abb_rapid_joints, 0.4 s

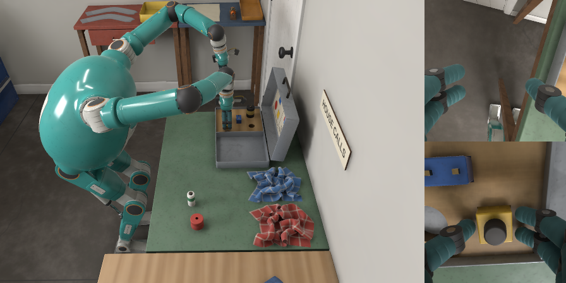R joints 132 42 -98 85 -73 75 -21, 551 -29 43, 3 -1 -100, -4 -100 1, 39, tips 0 -28 146, 12 27 147, -12 28 147. L joints 133 73 -92 102 -81 81 -25, 566 207 127, 20 3 -98, 14 -99 0, 60, tips 0 39 145, 12 -38 147, -12 -38 147. Torso joints 354. Base. Camera 461 -1264 1014, 1 75 -66, 100 -4 -2
T_ROB_R: MoveAbsJ [132.1,42.4,-98.3,85.0,-72.8,75.3,-21.0], vmax, fine, tool0;
T_ROB_R: g_MoveTo 38.8;
T_ROB_R: Set_thumb [0.0,-28.4,145.5];
T_ROB_R: Set_index [11.5,27.5,146.7];
T_ROB_R: Set_middle [-11.5,27.6,147.0];
T_ROB_L: MoveAbsJ [132.7,72.7,-91.5,101.6,-81.4,81.1,-25.4], vmax, fine, tool0;
T_ROB_L: g_MoveTo 59.8;
T_ROB_L: Set_thumb [0.0,39.1,145.4];
T_ROB_L: Set_index [11.5,-37.7,146.8];
T_ROB_L: Set_middle [-11.5,-37.9,146.6];
Set_torso [354.4];
Set_base [0.0,0.0,0.0];

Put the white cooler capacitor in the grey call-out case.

T_ROB_R: MoveAbsJ [134.9,45.3,-96.7,86.9,-71.1,78.5,-21.3], vmax, fine, tool0;
T_ROB_R: g_MoveTo 48.4;
T_ROB_R: Set_thumb [0.0,-33.5,145.5];
T_ROB_R: Set_index [11.5,32.5,146.7];
T_ROB_R: Set_middle [-11.5,31.6,147.0];
T_ROB_L: g_MoveTo 60.0;
T_ROB_L: Set_thumb [0.0,39.6,145.4];
T_ROB_L: Set_index [11.5,-37.6,146.9];
T_ROB_L: Set_middle [-11.5,-37.7,146.6];
Set_base [-0.2,-0.2,0.0];
